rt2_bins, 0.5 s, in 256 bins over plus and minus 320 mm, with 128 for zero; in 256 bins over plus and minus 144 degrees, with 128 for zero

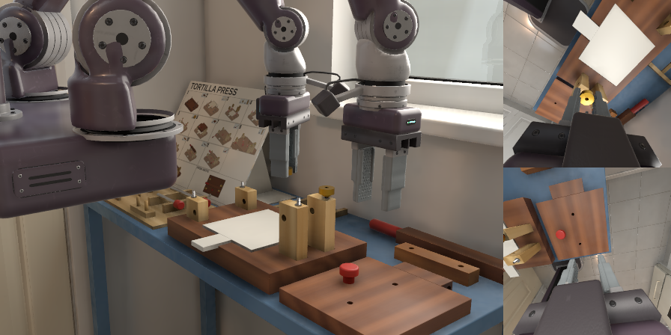R 352 -327 189, -1 0 -100, 1 -100 0, 40. L 364 -116 186, 0 2 -100, 90 44 1, 26. Base. Camera -213 -820 409, 57 79 -24, 81 -59 -1

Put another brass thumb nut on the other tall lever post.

0 128 128 128 128 128 128 147 129 114 125 128 128 125 255 128 128 128
